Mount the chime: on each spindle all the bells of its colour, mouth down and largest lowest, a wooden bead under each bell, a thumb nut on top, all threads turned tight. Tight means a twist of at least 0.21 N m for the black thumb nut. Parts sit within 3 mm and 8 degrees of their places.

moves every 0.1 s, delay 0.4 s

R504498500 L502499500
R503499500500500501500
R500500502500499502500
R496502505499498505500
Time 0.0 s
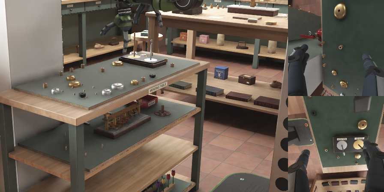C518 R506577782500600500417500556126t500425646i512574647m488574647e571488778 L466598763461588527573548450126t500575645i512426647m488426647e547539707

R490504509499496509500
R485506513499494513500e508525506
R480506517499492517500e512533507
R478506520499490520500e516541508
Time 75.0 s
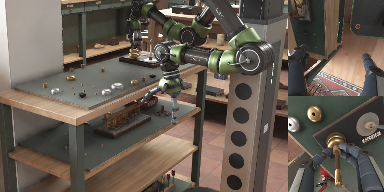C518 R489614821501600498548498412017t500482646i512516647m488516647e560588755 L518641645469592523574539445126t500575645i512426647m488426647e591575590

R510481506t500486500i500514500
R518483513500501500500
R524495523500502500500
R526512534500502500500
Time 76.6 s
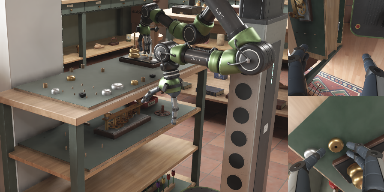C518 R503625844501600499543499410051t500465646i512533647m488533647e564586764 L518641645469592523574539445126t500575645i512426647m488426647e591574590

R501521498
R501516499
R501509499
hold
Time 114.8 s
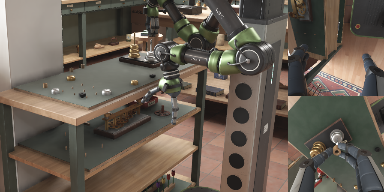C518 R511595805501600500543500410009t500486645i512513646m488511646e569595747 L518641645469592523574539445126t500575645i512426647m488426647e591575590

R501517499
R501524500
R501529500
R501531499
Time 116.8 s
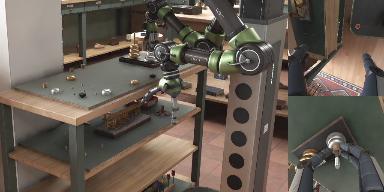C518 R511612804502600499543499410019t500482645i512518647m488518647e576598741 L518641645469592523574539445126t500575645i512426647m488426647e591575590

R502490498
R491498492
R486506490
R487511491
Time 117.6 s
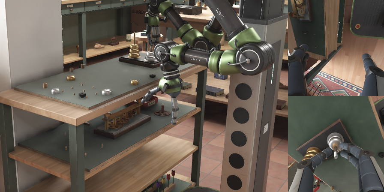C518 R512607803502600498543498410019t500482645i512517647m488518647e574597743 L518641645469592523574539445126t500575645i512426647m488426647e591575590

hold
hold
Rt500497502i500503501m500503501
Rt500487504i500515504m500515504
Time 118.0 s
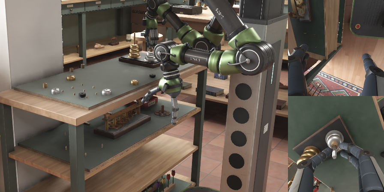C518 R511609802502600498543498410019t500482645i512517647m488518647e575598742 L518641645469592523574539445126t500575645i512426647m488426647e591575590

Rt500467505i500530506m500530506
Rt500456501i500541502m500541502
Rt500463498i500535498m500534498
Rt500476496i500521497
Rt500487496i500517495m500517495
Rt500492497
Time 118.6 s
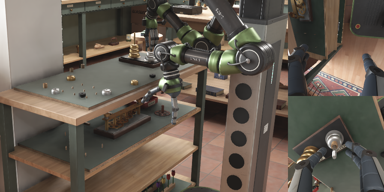C518 R511609802502600498543498410076t500452651i512545653m488545653e575598742 L518641645469592523574539445126t500575645i512426647m488426647e591575590

hold
R499499495t500507500i500495499m500494499
R495499486t500512500i500489500m500489500
R489499470501498500500t500511500i500489500m500489500
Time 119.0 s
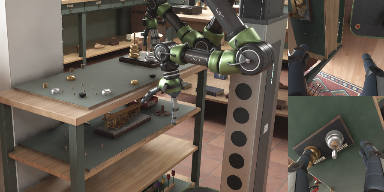C518 R511609802502600498543498410126t500427646i512571648m488571648e575598742 L518641645469592523574539445126t500575645i512426647m488426647e591575590

R482500452501496501500t500510499i500490499m500490499
R476501437501494501500t500511499i500490499m500490499
R472503426501492501500t500511500i500489500m500489500
R469505420501491501500t500512500i500488500m500488500
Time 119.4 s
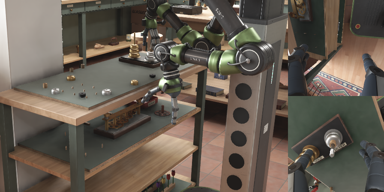C518 R509609799502600499544498410108t500437646i512562647m488562647e575598740 L518641645469592523574539445126t500575645i512426647m488426647e591575590

R468506418501490502500t500512495i500488496m500488496
R469508417500490502500t500512491i500488492m500488491
R469509417500491501500t500514485i500487485m500487485
R469510417500491501500t500508494i500495496m500495496
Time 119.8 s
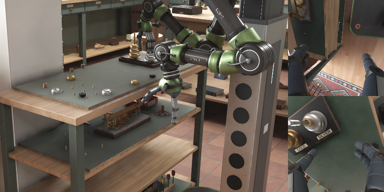C518 R501610777501600500551500414083t500450646i512550647m488549647e576600732 L518641645469592523574539445126t500575645i512426647m488426647e591575590

R468510418500491501500t500503499i500498499m500499500
R468511418499490501500t500503496i500497495m500497495
R468511418499490500500t500501499i500498498m500498498
R468512417499490500500t500502498i500499499m500498498
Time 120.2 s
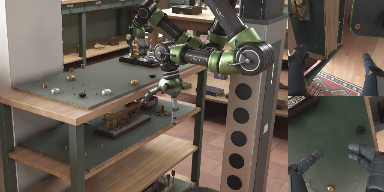C518 R491613749500600502560502420051t500466633i512534635m488534635e576600725 L518641645469592523574539445126t500575645i512426647m488426647e591575590

R468512417499491500500t500498500i500502500m500502500
R468512418499491500500t500501499i500499499m500499499
R469512418499491500500t500500497i500499496m500499497
R470512421499491501500t500500499i500501500m500501500
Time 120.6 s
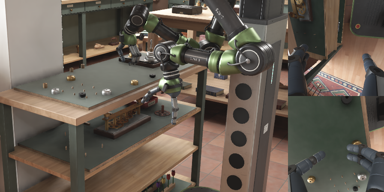C518 R481616722499600502568502427048t500467632i512533634m488532634e571598719 L518641645469592523574539445126t500575645i512426647m488426647e591575590

R472512425499491501500t500502499i500499500m500499500
R476510436499493501500t500499500i500501500m500501500
R481507451499495501500t500502499i500498499m500498499
R488504468t500502499i500498499
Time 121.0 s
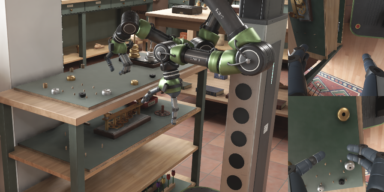C518 R471621695500600501575501434047t500468630i512532632m488532632e562594710 L518641645469592523574539445126t500575645i512426647m488426647e591575590

R494502483i500498499m500498499
R498501493500499500500t500499500i500499499m500499499
R500500499i500500499m500500499
hold
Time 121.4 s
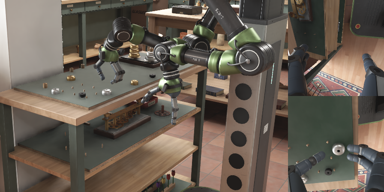C518 R465624677499600501579502439045t500469630i512531632m488531632e555589702 L518641645469592523574539445126t500575645i512426647m488426647e591575590

hold
hold
hold
hold
R501499501
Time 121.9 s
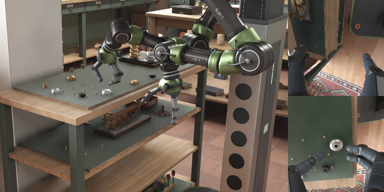C518 R464624675499600501580501440045t500468630i512531631m488531631e554589701 L518641645469592523574539445126t500575645i512426647m488426647e591575590

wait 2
R501509501499500500500
R501517501
R501521502
R501519501
R501517501
R501517500
R501515500
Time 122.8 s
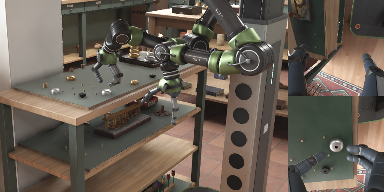C518 R464627675499600500580501440045t500468630i512531631m488531631e555589701 L518641645469592523574539445126t500575645i512426647m488426647e591575590

R501513500
R501508501
Rt500505500i500495500m500496500
Rt500505500m500495500
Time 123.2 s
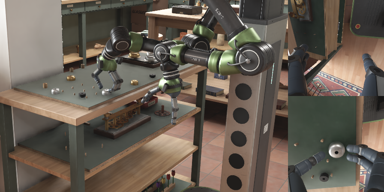C518 R464633675499600500580501440045t500468630i512531631m488531631e556590702 L518641645469592523574539445126t500575645i512426647m488426647e591575590

Rt500505500i500495500m500495500
Rt500505500i500495500m500495500
Rt500505500i500495500m500495500
Rt500501500i500495500m500498500
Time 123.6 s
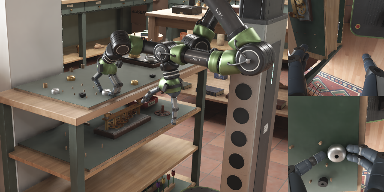C518 R464635675499600500580501440042t500470630i512529631m488529631e556590702 L518641645469592523574539445126t500575645i512426647m488426647e591575590

Rt500503499i500499499m500499499
Rt500507497i500497498m500496498
Rt500511495i500495497m500494497
Ri500494497
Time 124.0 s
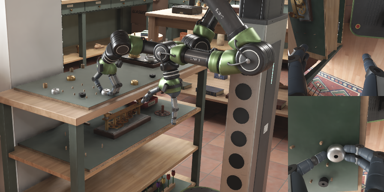C518 R464635675499600501580502440034t500472630i512523631m488524631e556590702 L518641645469592523574539445126t500575645i512426647m488426647e591575590

Ri500493497m500493497
R501496500
R502491501
R504485507
R507480516500501500500
R514475532500503500500
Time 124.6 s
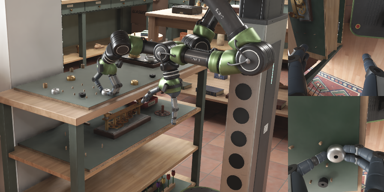C518 R464636675499600500580501440032t500474628i512523630m488524630e556590702 L518641645469592523574539445126t500575645i512426647m488426647e591575590

R519471547500505500500
R525468560500506500500
R528468568500507499500
R530468572500507499500
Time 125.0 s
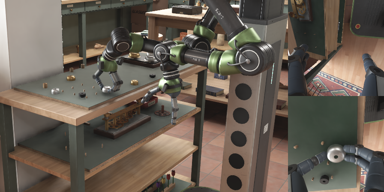C518 R465631678499600500579501439032t500474628i512523630m488524630e557591704 L518641645469592523574539445126t500575645i512426647m488426647e591575590

R531470574500507499500
R531471575500507499500
R532473575500508499500
R531474576500508500500
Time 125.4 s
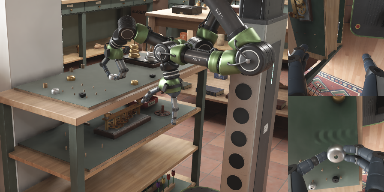C518 R472621697499600500575501434032t500474628i512523630m488524630e564596712 L518641645469592523574539445126t500575645i512426647m488426647e591575591

R532475576501508500500
R532476576501507500500
R532477577501507499500
R532479577501507499500
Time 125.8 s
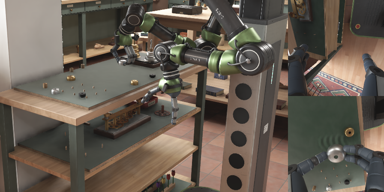C518 R481612722500600499569500428032t500474628i512523630m488524630e569598720 L518641645469592523574539445126t500575645i512426647m488426647e591575591

R532481577500508500500
R532483577501508500500
R532485578501508500500
R532488578501507500500
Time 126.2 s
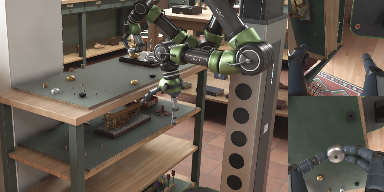C518 R491604747500600499563500422032t500474628i512523630m488524630e571599727 L518641645469592523574539445126t500575645i512426647m488426647e591575591

R532491578501507500500
R531496573501507500500
R528501566501507500500
R522505552
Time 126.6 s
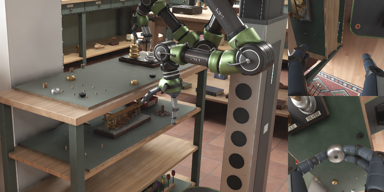C518 R500599773499600499556500417032t500474628i512523630m488524630e571598735 L518641645469592523574539445126t500575645i512426647m488426647e591575591

R516507537500503500500
R510504522
hold
R502500503
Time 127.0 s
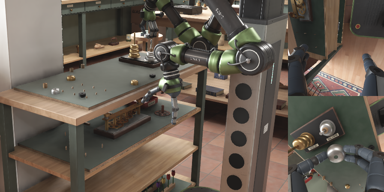C518 R509598797499600499550500413032t500474628i512523630m488524630e572597743 L518641645469592523574539445126t500575645i512426647m488426647e591575591

hold
hold
hold
hold
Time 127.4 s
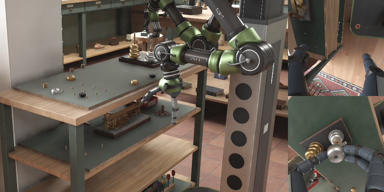C518 R511600804499600499548500412032t500474628i512523630m488524630e572596745 L518641645469592523574539445126t500575645i512426647m488426647e591575590

R500499498t500508498m500492497
hold
hold
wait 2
R501506498501500499500
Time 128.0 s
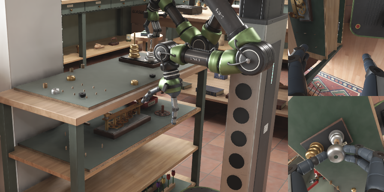C518 R511600804499600499548500412033t500474629i512523630m488524630e572596745 L518641645469592523574539445126t500575645i512426647m488426647e591575590

R502512497
R502516497
R501515498
R501514499
R500513499
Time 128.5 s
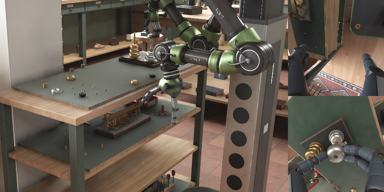C518 R511601804500600500548500412033t500474629i512523630m488524630e573597744 L518641645469592523574539445126t500575645i512426647m488426647e591575590

R501518499
R501525499
R501527499
R501524500t500507498i500494498m500494498
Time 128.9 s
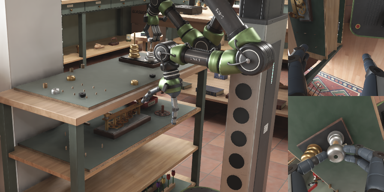C518 R512606804500600500548500412033t500474629i512523630m488524630e575598742 L518641645469592523574539445126t500575645i512426647m488426647e591575590

R500516500t500502499i500498499m500498499
R500510499t500499500i500501500m500501500
Rt500498500i500502500m500502500
R501501499t500497500i500504500m500504500
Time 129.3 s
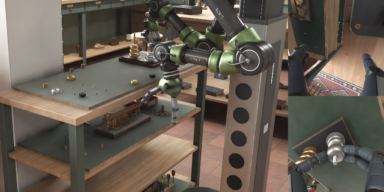C518 R512613804500600500548500412033t500474629i512523630m488524630e578599739 L518641645469592523574539445126t500575645i512426647m488426647e591575590

Rt500496500i500505500m500505500
R501499500
Ri500503500
Ri500502500
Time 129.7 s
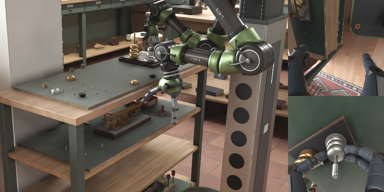C518 R512617803500600500548500412036t500472630i512525631m488525631e579599739 L518641645469592523574539445126t500575645i512426647m488426647e591575590

Rm500501500
R500498499t500504500i500496500m500496500
R499490499t500512500i500489500m500489500
R496480498t500503499i500498499m500498499
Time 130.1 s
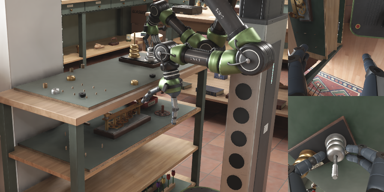C518 R512617804500600500548500412045t500468630i512530631m488530631e579599739 L518641645469592523574539445126t500575645i512426647m488426647e591575590

R484469498500502500500t500501500i500498500m500498500
R471461499500503500500t500501500i500499500m500499500
R455457508500504500500t500506498i500495499m500495499
R446456519500505500500t500503500i500497500m500497500
R442457533500506500500t500501500i500499500m500499500
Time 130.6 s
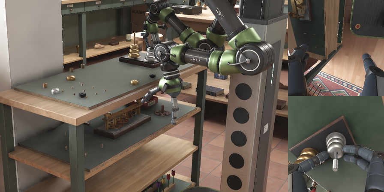C518 R510612803500600500548500412034t500474629i512525630m488525630e577599740 L518641645469592523574539445126t500575645i512426647m488426647e591575590

R444461544500506500500t500504499i500497499m500497499
R449470551500506500500t500501500i500499500m500499500
R454483554500505501500t500504498i500497499m500497499
R461505550500505501500t500500501i500500501m500500501
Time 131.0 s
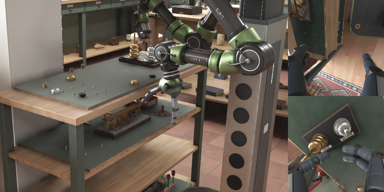C518 R494598808501600500543500410027t500477629i512522630m488522630e560590750 L518641645469592523574539445126t500575645i512426647m488426647e591575590

R468526544501505501500t500504498i500497499m500497499
R476549535501505501500t500500501i500499500m500499500
R483564527501505501500t500504499i500497499m500497499
R490571517501505501500t500498502i500501501m500501501
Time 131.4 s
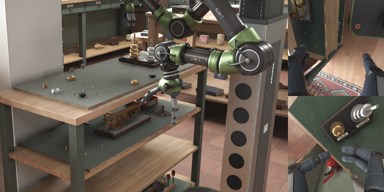C518 R477592824501600499537499407022t500481628i512520630m488519630e545575762 L518641645469592523574539445126t500575645i512426647m488426647e591574590

R495570510501505501500i500501501m500501501
R499558504
R501543501
R501525499
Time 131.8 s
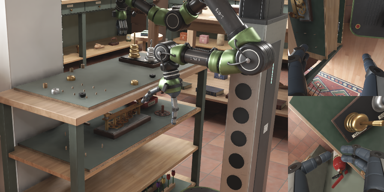C518 R470609834501600499532499405018t500483628i512518630m488518629e542570766 L518641645469592523574539445126t500575645i512426647m488426647e591574590

R501512499
hold
hold
hold
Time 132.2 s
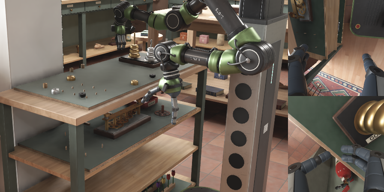C518 R469625835500600500529500404022t500480629i512519630m488519630e543571766 L518641645469592523574539445126t500575645i512426647m488426647e591574590

hold
B500502500
B500509500
R500499499500501500500 B500520500
B500531500
